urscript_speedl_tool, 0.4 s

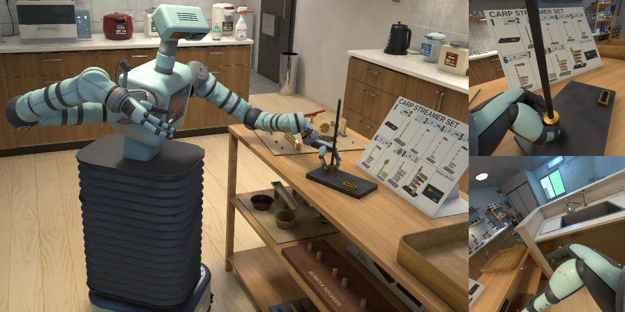R -151 388 1129, 85 39 35, 28 21 -94, 81, tips 13 -10 103, 18 89 104, 3 90 105. L 370 694 1567, 16 81 -56, -96 -1 -28, 19, tips 13 -23 104, 20 -54 105, 5 -55 105. Base. Camera 732, 1 39 92, 100 -3 0

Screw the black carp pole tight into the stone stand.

speedl(in_tool([0.000, 0.000, 0.001, 0.00, 0.00, 0.00]), a=5) # right
rq_move(0) # right
set_thumb([0.000, 0.000, 0.000]) # right
set_index([0.000, 0.000, 0.000]) # right
set_middle([0.000, 0.000, 0.000]) # right
speedl(in_tool([-0.001, -0.007, 0.000, -1.17, -0.03, 1.59]), a=5) # left
rq_move(243) # left
set_thumb([0.000, 0.000, 0.000]) # left
set_index([0.000, 0.000, 0.000]) # left
set_middle([0.000, 0.000, 0.000]) # left
set_base([0.000, 0.000, 0.000])
